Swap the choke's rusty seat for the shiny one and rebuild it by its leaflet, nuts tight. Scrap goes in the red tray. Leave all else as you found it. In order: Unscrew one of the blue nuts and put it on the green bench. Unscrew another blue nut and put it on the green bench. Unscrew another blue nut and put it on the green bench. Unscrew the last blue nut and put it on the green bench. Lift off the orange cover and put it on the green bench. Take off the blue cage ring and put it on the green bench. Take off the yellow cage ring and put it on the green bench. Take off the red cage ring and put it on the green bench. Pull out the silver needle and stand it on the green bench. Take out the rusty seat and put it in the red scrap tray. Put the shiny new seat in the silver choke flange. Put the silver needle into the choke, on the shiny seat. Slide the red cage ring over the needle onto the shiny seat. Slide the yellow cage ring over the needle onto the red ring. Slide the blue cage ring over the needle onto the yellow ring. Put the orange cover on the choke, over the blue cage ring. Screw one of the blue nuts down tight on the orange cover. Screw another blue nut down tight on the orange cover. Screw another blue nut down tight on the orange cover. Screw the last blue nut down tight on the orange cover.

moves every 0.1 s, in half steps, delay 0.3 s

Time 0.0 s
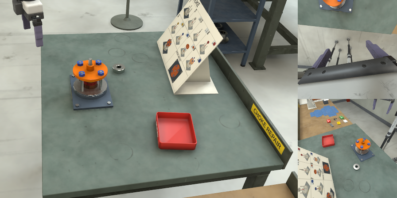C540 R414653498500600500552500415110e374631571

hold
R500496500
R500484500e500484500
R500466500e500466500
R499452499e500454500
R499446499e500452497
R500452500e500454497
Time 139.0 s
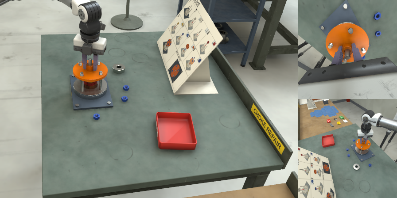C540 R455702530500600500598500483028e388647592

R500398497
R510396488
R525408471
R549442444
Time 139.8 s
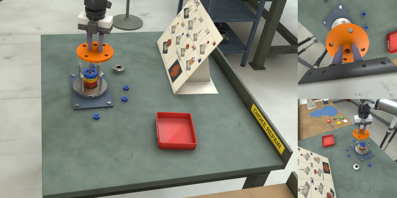C540 R462677522500600500599500483027e394634585

R570542417
R563562426
R555576436
R543592449
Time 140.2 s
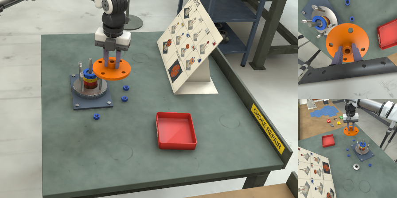C540 R480684501500600500599500483028e415636564

R533600462500502500500
R521604475
R512598486
R505582493
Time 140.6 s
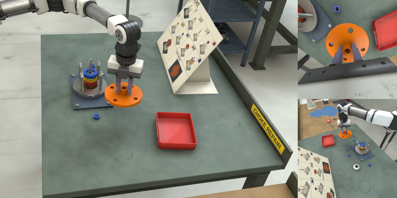C540 R490703490500600500598500482028e424646553

R502562496
R500540500
R499530501500500500520
R499512501
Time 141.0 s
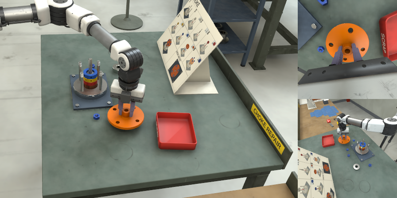C540 R492721487500600500598500482028e426654550

hold
hold
hold
hold
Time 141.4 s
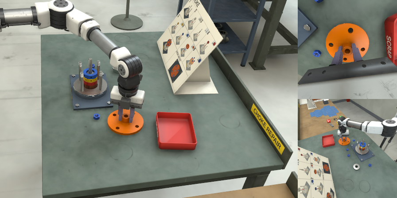C540 R492726487500600500598500482030e426657550

R500502500
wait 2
R500478500
R500450500500498500500
R497420503497490500500
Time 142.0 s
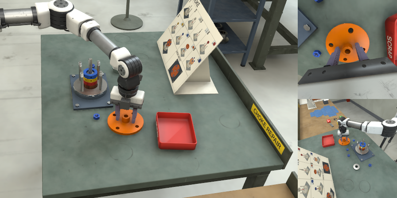C540 R492726487500600500598500482047e426657550

R491404508493480501511
R482398519487470501500
R468400533484460501500
R453412549483452499500e446472583
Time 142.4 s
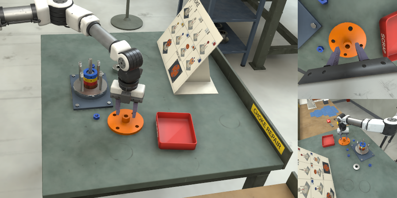C540 R491714488500600499599500487048e425650552

R442426561482448498500e429484598
R436446572480446496500
R432462579479446495500
R427476583480446494500
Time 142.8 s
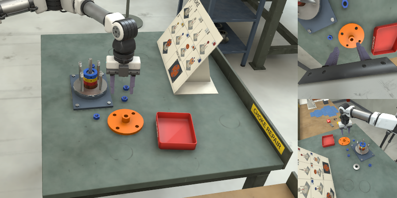C540 R483695496503599488599499517059e414644568

R429484585483448491500
R429496585485448489500
R431506582485452489500
R443518568488458490500
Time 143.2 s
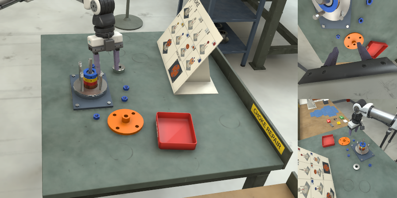C540 R469687512515596477584500554059e391644589

R460528551491464490500
R478534529495476494500
R490530512497486497500
R496520504
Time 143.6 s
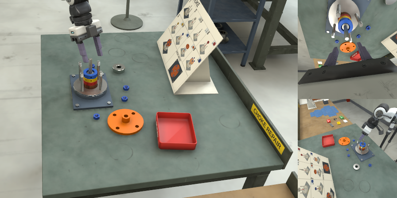C540 R456689528531592476562500579059e366649601

hold
hold
hold
hold
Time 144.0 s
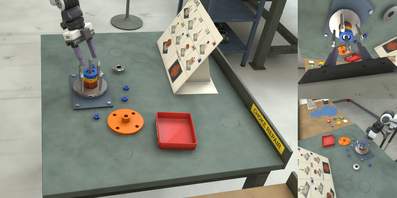C540 R454694531536591477554500584059e363651602

R500522500
R499544501
R497554500
R497552500
R500542500
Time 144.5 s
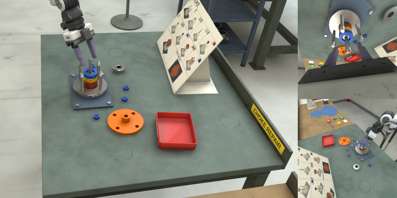C540 R454697531536591477554500584059e363653602

R500530500
R500514500
R500504500
hold
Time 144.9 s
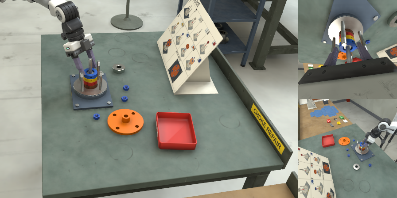C540 R454707531536591477554500584059e362658602

R500500500500500500460
R500500500500500500460
R500500500500500500460
hold
R500500500500500500460
R500500500500500500490
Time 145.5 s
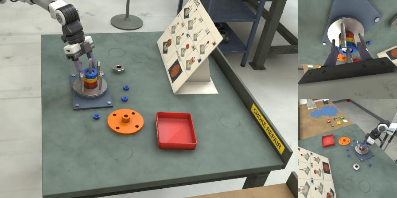C540 R454708531536591477554500584059e362658602

R500500500500500500490
R500500500500500500490
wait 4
R500476500
R500452500
R500428500
R499418501
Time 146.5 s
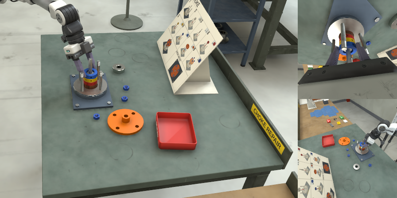C540 R454708531536591477554500584052e362658602

R498412504
R494416511e492468500
R477438543e462490505
R460462578
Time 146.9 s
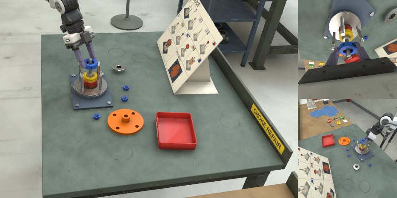C540 R453693531536591477554500584052e362649602

R449482598
R448496603
R449518598
R454540589
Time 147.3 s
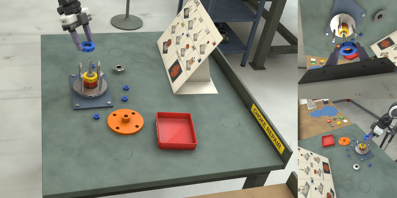C540 R449682540536591477554500584052e354648603

R462570571
R472594553
R482608533
R489610521
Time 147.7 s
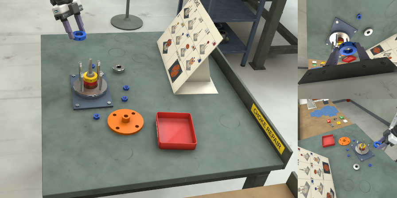C540 R438685560536590477554500584052e335655603

R492606512
R495596507
R498580504
R499562501
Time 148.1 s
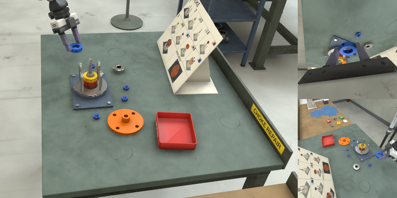C540 R434707569535591477554500584052e326668601

R499542501
R500528500500500500516
R500514500
hold
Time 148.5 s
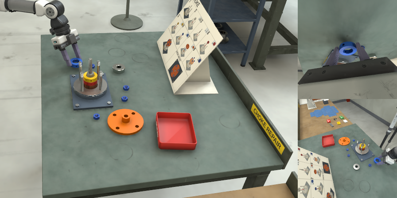C540 R433726570535591477554500584052e323678599

hold
hold
hold
hold
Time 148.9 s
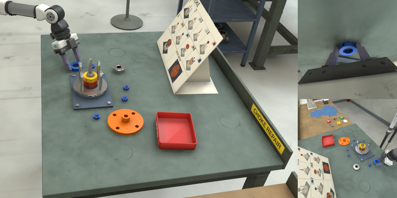C540 R434728570535591477554500584063e323678599

hold
R500476500e499496501
R500446497500500500491
R505416490
R511398479
R521394461
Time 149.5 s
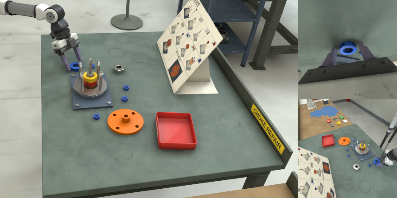C540 R434725570535591477554500584068e323677599

R531402442
R541422421
R549444409
R555468400
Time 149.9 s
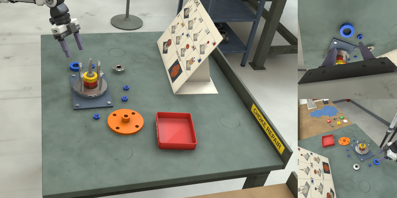C540 R437704564535591477554500584068e332665603

R554484399
R549500409
R540512425
R524522456e547512492
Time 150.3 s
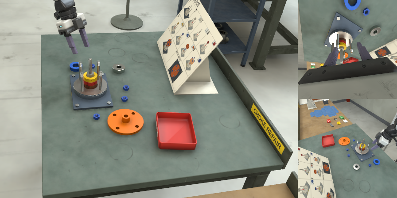C540 R446694547535591477554500584059e347657604

R509528483
R502520496
hold
hold
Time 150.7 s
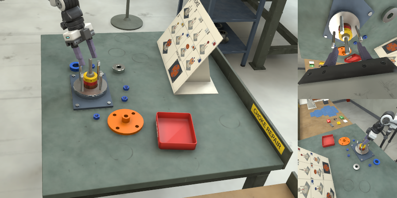C540 R454697531535591477554500584059e364657602

hold
hold
R497522500
R497544500
R499554499
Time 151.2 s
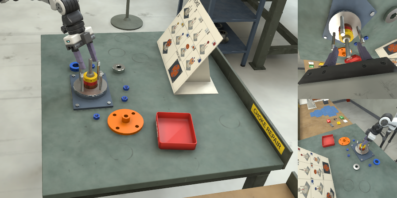C540 R454698531535591477554500584059e364657602

R499552499
R499542499
R500530500
R500516500
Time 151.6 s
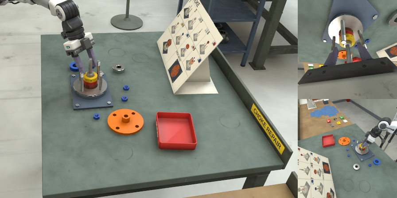C540 R454707531535591477554500584059e363662602

hold
hold
R500498500500500500460
R501500501500500500460
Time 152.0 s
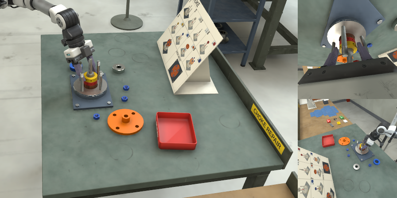C540 R454712531535591477554500584059e362664602

R501500501500500500460
R500500500500500500460
R500500500500500500490
R500500500500500500490
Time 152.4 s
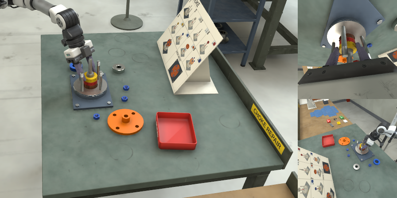C540 R454712531535591477554500584052e362664602

R500500500500500500490
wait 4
R500476500
R500450500
R500426500
R499414501
R500410500
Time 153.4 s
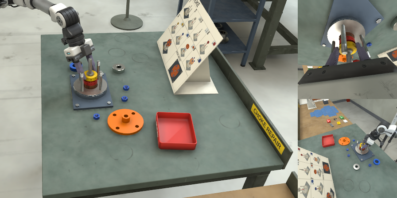C540 R454709531535591477554500584052e363664602

R500414494
R497424467
R493440436
R490470406
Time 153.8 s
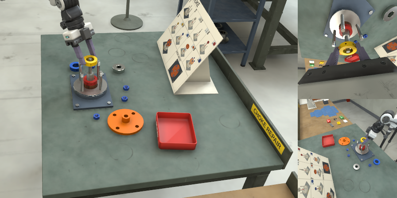C540 R454689530535591477554500584052e364652601

R488498389
R486522385
R486540390e581498464
R489560402
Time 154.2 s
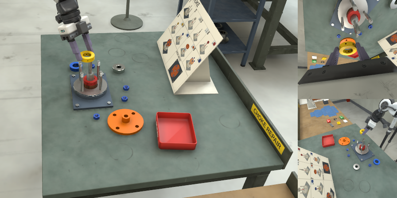C540 R451682513535591477554500584052e376643597

R491580416
R493596436
R494604452
R496606469
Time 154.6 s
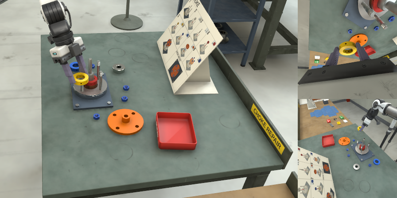C540 R449692494535591478554500584052e389643591

R497602481
R498586491
R497566497
R499546499
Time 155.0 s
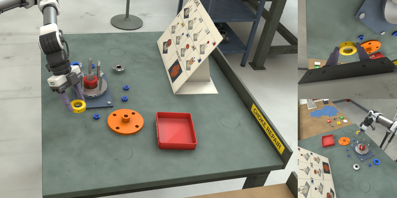C540 R448717484535591477554500584052e401655584

R500532500500500500516
hold
R499504501
hold
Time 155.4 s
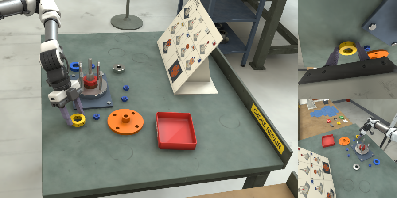C540 R448728483536591477554500584052e401662583

hold
hold
R500476500
R501448501500500500491
R501416507
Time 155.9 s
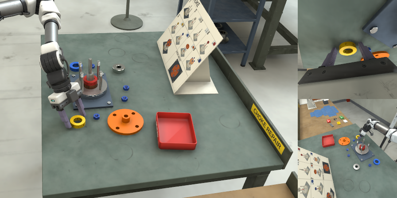C540 R448728484536591477554500584068e401662583

R502398514
R505390526
R505392538
R508400556
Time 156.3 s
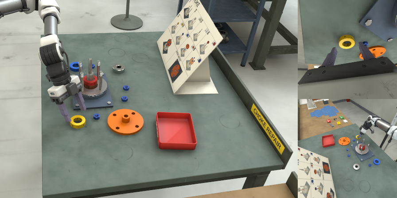C540 R448715484536591477554500584068e399653585

R510412573
R512430590
R513448602
R514470612
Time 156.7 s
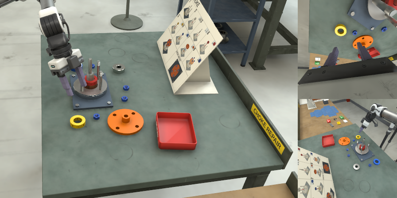C540 R449693494536591477554500584059e388643591

R515490614
R514524604
R511552585
R506570551
